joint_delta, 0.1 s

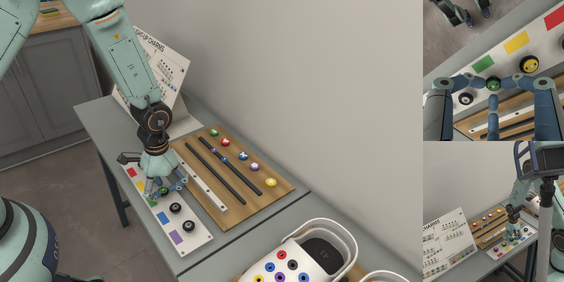R joints -6 31 128 -2 15 -27, 356 44 21, -1 0 -100, 81 58 0, 30, tips 0 -23 132, 19 11 132, -20 11 132. Torso joints 287. Base. Camera 240 -521 640, 33 71 -63, 90 -43 -2

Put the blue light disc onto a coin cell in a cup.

R500489502501509499501t500500500i500500500m500500499
